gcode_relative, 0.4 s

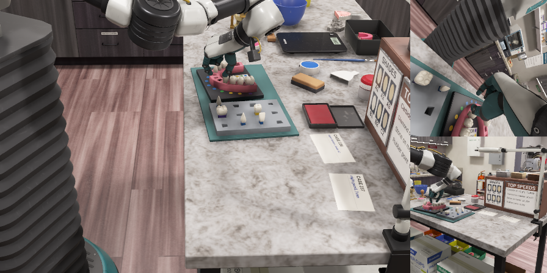R 339 -504 91, 34 20 -92, -38 92 7, 13, tips 15 27 124, 15 67 125, 7 43 73, -10 41 63, -21 40 58. Base. Camera -812 -1061 706, 75 39 -54, 46 -89 1

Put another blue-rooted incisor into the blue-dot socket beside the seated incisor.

G91 G1 X-52.3 Y-28.9 Z-5.2 A2.3 B-5.5 C7.9 S12.3
M100 (ring) 0.0 -1.0 1.4
M100 (little) -0.4 -1.2 1.9
